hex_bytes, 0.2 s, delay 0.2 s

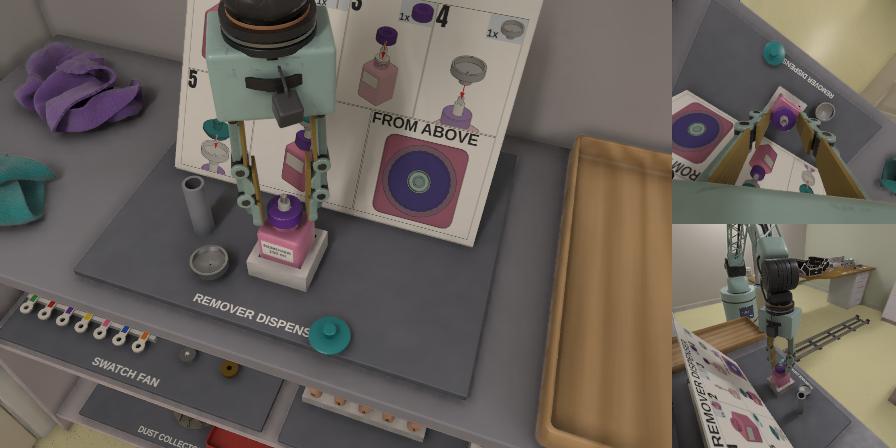R -60 529 484, 0 100 0, -99 0 -13, 55. Camera 668, 1 76 65, 100 -1 0

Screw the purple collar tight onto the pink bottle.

8008008007FB801410B01
